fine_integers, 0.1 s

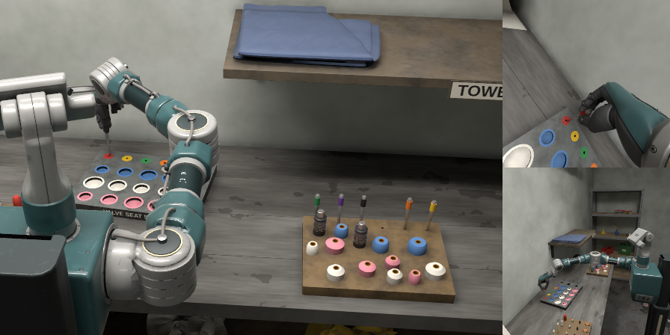R 748 94 120, 7 -1 -100, 92 38 7, 3, tips 16 37 125, 24 56 126, 6 56 125, -10 42 60, -21 40 54. Base. Camera -797 -336 1058, 83 3 -56, 5 -100 2
74764,9429,11998,17154,25522,558,345,1578,3738,12474,2362,5575,12599,578,5591,12540,-1002,4184,5998,-2113,4035,5412,0,0,0

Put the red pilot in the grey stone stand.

74798,9405,11546,17160,25525,567,0,1630,4309,12285,2350,5289,12435,575,5216,12358,-1016,4191,5933,-2066,4038,5415,0,-1,0
